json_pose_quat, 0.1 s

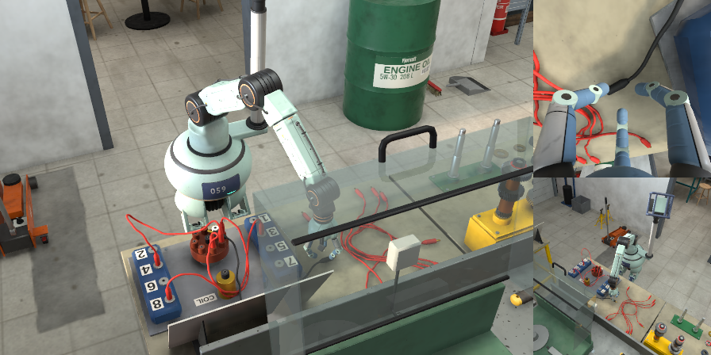R 529 182 46, -4 7 -100, -87 -49 0, 44, tips 0 -30 147, 26 15 147, -26 15 147. Base. Camera 1617 -423 1280, -74 29 -60, 38 92 -3
{"arm": {"position": [0.529, 0.182, 0.046], "rotation": [0.019, -0.863, 0.504, 0.034], "gripper": 0.044, "thumb": [0.000, -0.030, 0.147], "index": [0.026, 0.015, 0.147], "middle": [-0.026, 0.015, 0.147]}, "base": [0.000, 0.000, 0.000]}

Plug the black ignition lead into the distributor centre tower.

{"arm": {"position": [0.526, 0.185, 0.028], "rotation": [0.024, -0.845, 0.533, 0.038]}}
